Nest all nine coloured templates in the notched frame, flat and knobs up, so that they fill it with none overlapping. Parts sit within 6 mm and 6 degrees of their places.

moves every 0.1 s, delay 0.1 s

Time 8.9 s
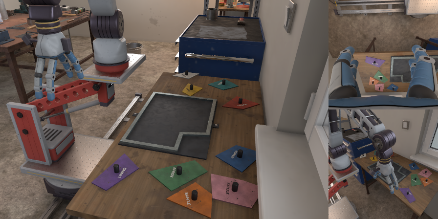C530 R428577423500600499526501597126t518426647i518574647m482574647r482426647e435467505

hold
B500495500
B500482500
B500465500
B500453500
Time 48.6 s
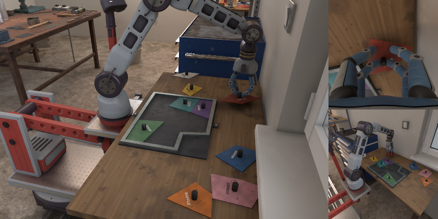C530 R584622504500600500588500452030t518477647i518523647m482514645r482486645e495528517

R467488502500496500500
R454491502500494500500
R444496502500491500500
R437498503500489500500
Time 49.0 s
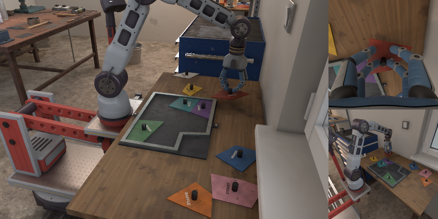C530 R569618504501600500591499458030t518477647i518523647m482514645r482486645e478520519

R433499503500488501500
R431499503500488501500
R431499503500488501500
R432498503500488501500
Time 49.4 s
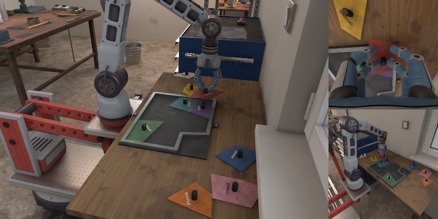C530 R541617505501600500597499474030t518477647i518523647m482514645r482486645e453514523

R433498503500488501500
R436499503500489501500
R441501503500490501500
R452506502500492501500
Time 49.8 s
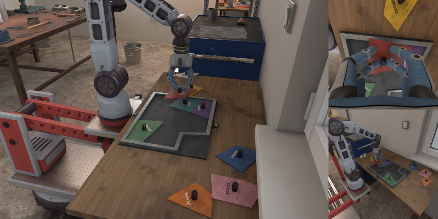C530 R513617507501600500600499491030t518477647i518523647m482514645r482486645e428515529

R465511501500494501500
R481515501
R492514501500499501500
R498509500
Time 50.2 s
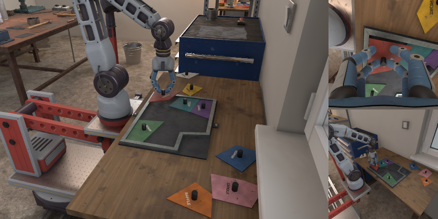C530 R501622507500600500600500498030t518477647i518523647m482514645r482486645e421516531

hold
hold
hold
hold
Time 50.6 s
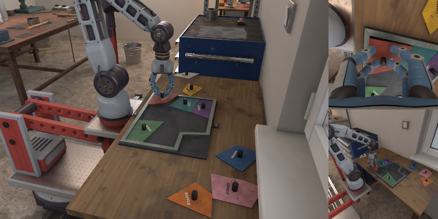C530 R500624507500600500600500498030t518477647i518523647m482514645r482486645e421516531

R500503501500501500500
R500506501500502500500
R500509501
R500509500
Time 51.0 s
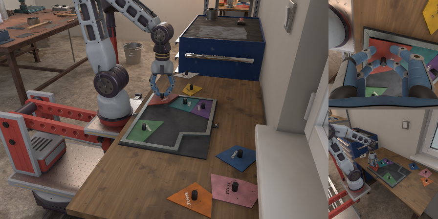C530 R500626507500600500600500496030t518477647i518523647m482514645r482486645e423515530

R500507500
R500504500500500499500
R500502501
R499501502
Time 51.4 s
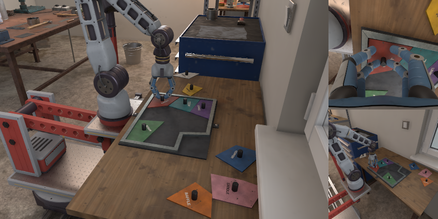C530 R500628507500600500600500496030t518477647i518523647m482514645r482486645e424515530

R499500502
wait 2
Rm500495499r500505499
Rm500498500r500502500
Rm500501500r500499500
Rt500499500i500501500
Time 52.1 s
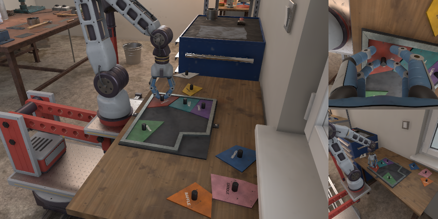C530 R500628508500600500600500496030t518477647i518523647m482515645r482485645e423515530

R500499500t500498500i500502500r500499500
R500497500t500498500i500502500m500501500r500499500
R500491500t500496500i500504500m500503500r500497500
R501485501500499500500t500495500i500505500m500508500r500492500
R508480508500495500500t500497500i500503500m500510501r500490501
